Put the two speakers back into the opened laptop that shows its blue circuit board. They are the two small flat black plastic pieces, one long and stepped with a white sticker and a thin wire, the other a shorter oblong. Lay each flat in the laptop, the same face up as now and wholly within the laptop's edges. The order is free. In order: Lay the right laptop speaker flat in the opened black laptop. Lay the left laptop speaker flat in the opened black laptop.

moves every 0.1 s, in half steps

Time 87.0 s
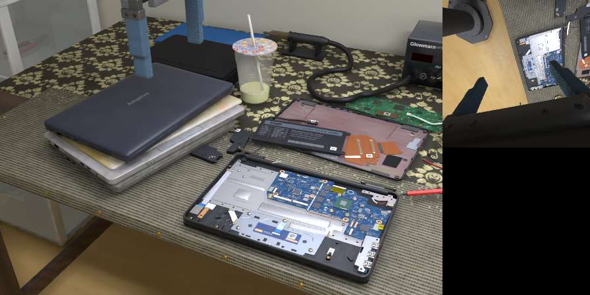C533 R482568406500600500548500588110

R500500500500500500460
R502510513500500500460
R504524533500502500460
R508540551500504500500
R511552566500504500460
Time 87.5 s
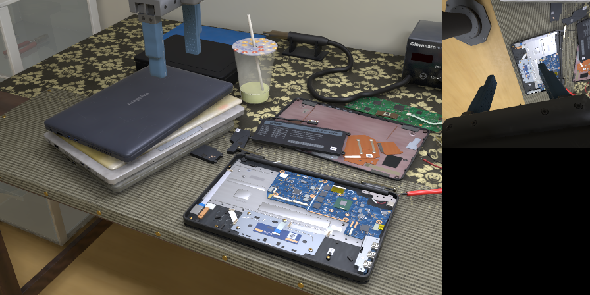C533 R483574414500600499549500587063

R512562576500504500478
R511566578500506500500
R512568576503506499500
R513570574503506499500
R511572573
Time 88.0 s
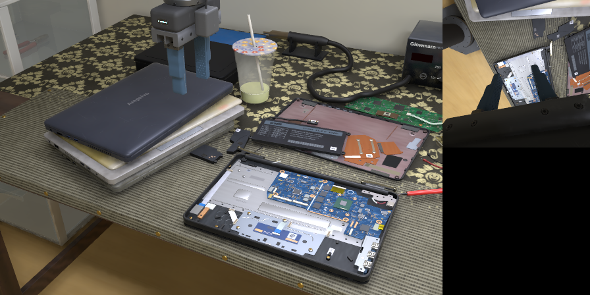C533 R486593435500600500554501584052

R511574573500504500500
R510576568500506500500
R510580563503506499500
R508580555503506499500
R508584546
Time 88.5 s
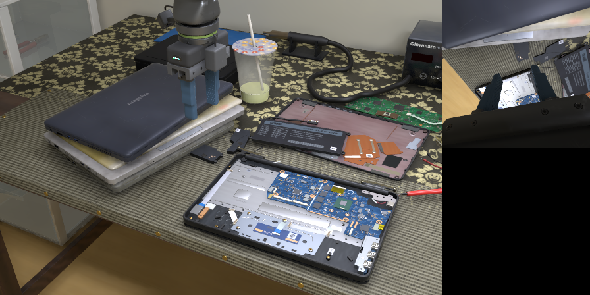C533 R489614452500600500558501581052

R507576532501504498500
R502560517
R500538507
R501516503
hold
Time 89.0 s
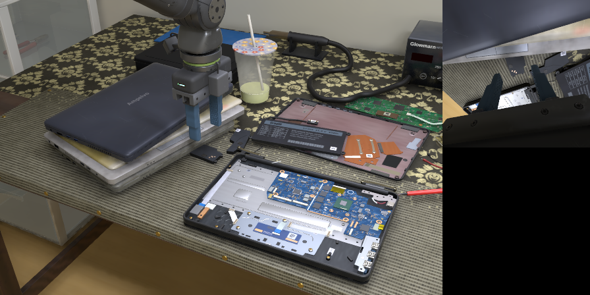C533 R489625456500600500559500581052

hold
R500504500
R500522500
R499540497
R499548497
R500546500
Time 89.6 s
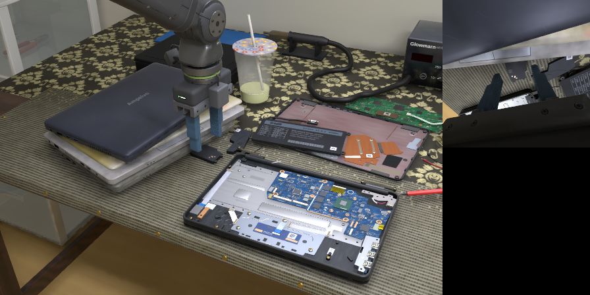C533 R489632455500600500559500581052

R500538500
R500522500
R500510500
hold
hold
R500500500500500500479
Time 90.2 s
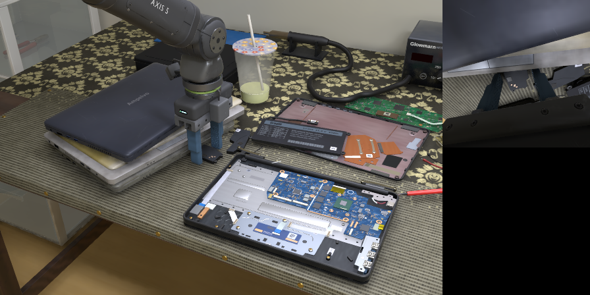C533 R489638455500600500559500581052

hold
hold
hold
hold
hold
R500490500
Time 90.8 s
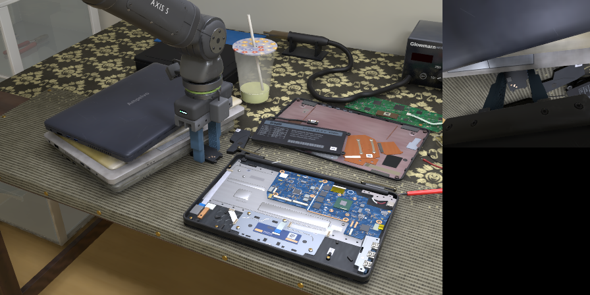C533 R489638455500600500559500581037

R500474500500500500490
R500460500
R500456500
R500464500
R500482500
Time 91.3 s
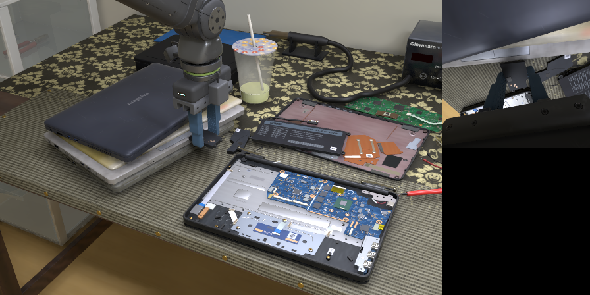C533 R489629455500600500559500581037

hold
hold
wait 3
R509500475
R521500447500496500500
R530498427500494500500
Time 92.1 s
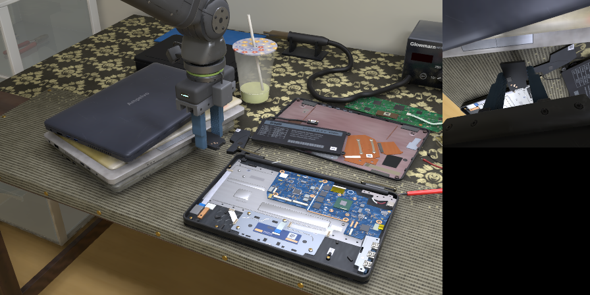C533 R491629450500600500558500581037

R537498415500494500500
R538498409500494500500
R537498408499494502500
R539498407497492501500
R539498407498492499500
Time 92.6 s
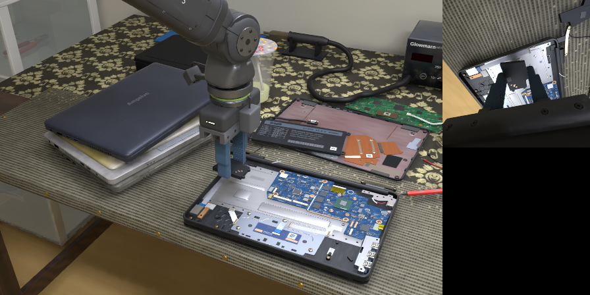C533 R502628426500600500553500585037

R540498406500492500500
R538500409500494500500
R535506419498494499500
R530514432498494499500
R518528453
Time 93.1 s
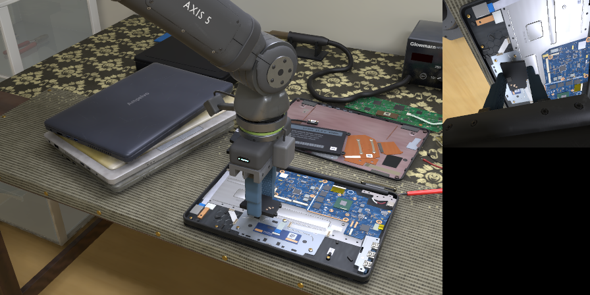C533 R512629403500600500547500588037

R506534481
R502528497
R501518498
R502508501
hold
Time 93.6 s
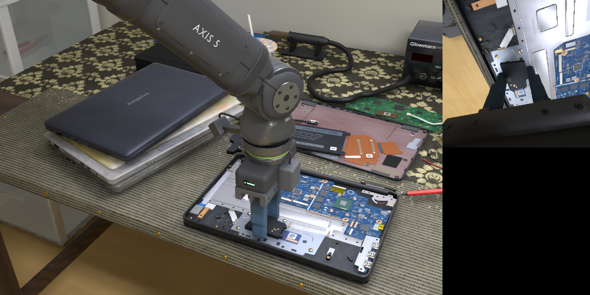C533 R513635401500600500547500588037

hold
hold
R500500500500500500510
R500500500500500500509
hold
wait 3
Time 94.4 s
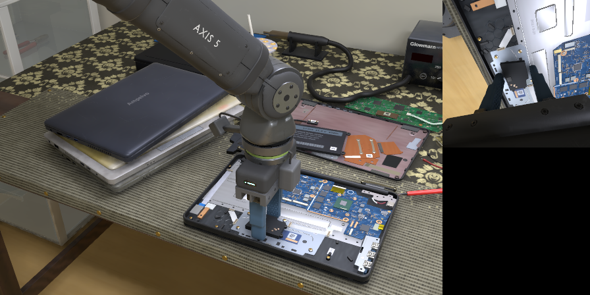C533 R513635401500600500547500588046

R500486500500500500540
R499460502500498500540
R495446525500496500540
R490456561500496500540
R489474591500496500540
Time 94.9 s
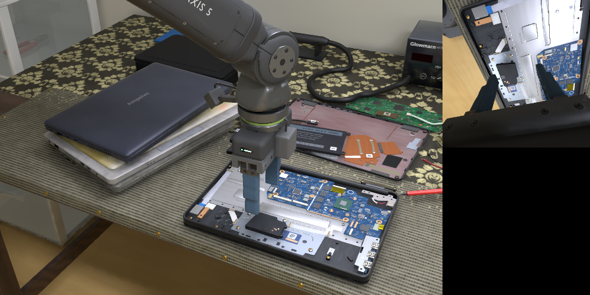C533 R512626410500600500545500589078

R488490606500494500528
R486500609500494500500
R485502611502494501500
R485502611502494501500
R485502614500494500500
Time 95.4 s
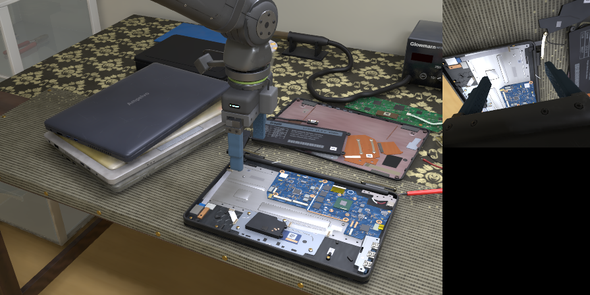C533 R507625439500600500540500592095

R486502612500494500500
R488502606502494501500
R487502594502494501500
R489502575501496498500
R493502549
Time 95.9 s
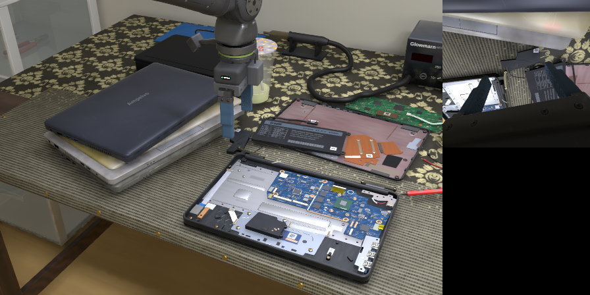C533 R504626464500600500535500593095

R498500520
R500500504
hold
R500500500
R500510500
R500530500
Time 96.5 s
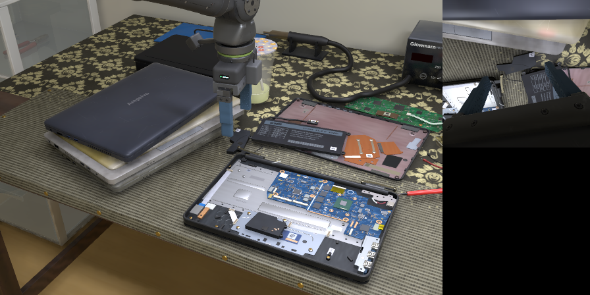C533 R504627465500600500536500593095

R498546499
R498550499
R500540500
R500528500
R500516500
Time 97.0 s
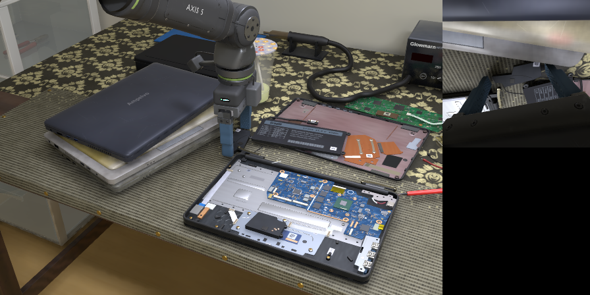C533 R504638465500600500536500593095

hold
hold
R500500500500500500481
hold
hold
hold
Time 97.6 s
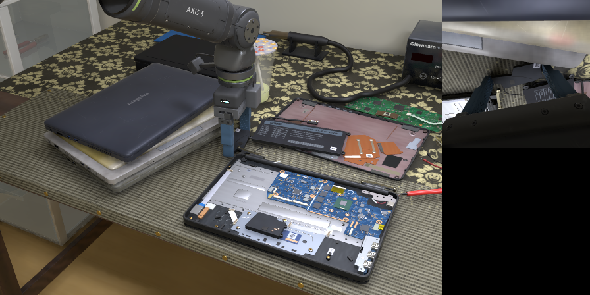C533 R504638465500600500536500593083

hold
hold
R500496500
R500482500
R500468500500500500490
R500458500
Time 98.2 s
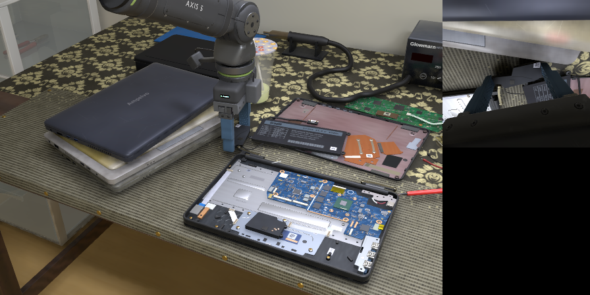C533 R504634465500600500536500593082

R500458500
R500472500
hold
hold
hold
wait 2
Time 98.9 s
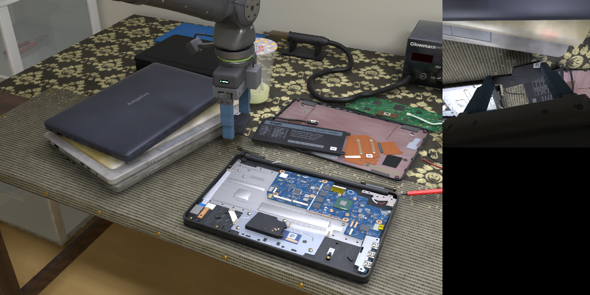C533 R504629465500600500536500593082

R498500471500502500500
R495498440500504500500
R493496415500506500500
R491498403499508502500
R494498395499510502500
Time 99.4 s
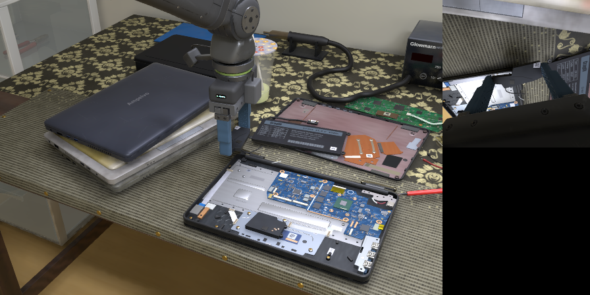C533 R502628449500600500540500592082

R494498395500510500500
R492502401500508500500
R493510408500506500500
R495524440497504501500
R498536471497504501500
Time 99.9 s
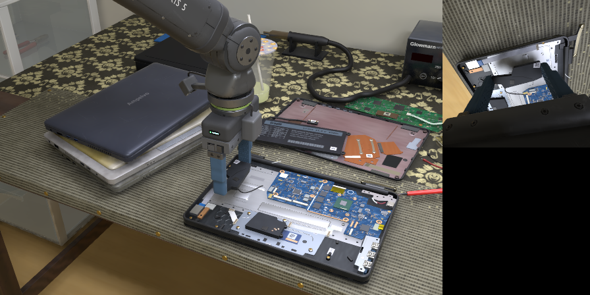C533 R501631424500600500546500589082

R500532493
R499520497
hold
hold
hold
R500502500500500500510
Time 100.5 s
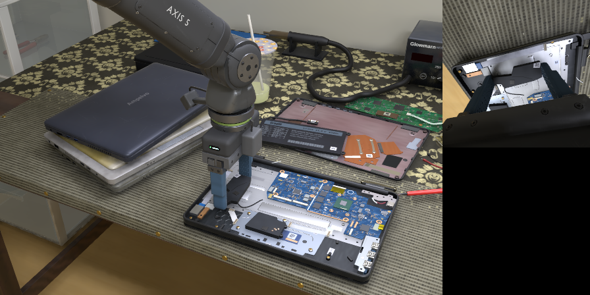C533 R501635423500600500547500588082

R500502500500500500509
hold
hold
R500488500500500500518
R500468500
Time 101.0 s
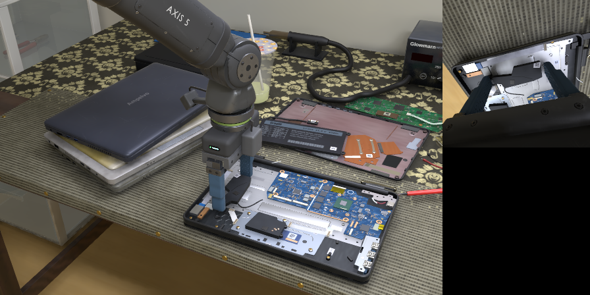C533 R501635423500600500547500588092

R500444500
R500428500
R500416500
R500412500
R499422502
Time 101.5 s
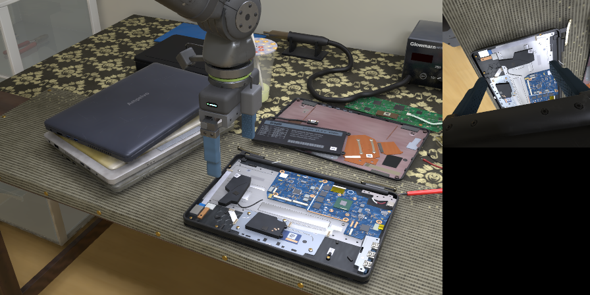C533 R501615423500600500547500588110

R499438502
R502458501
hold
hold
hold
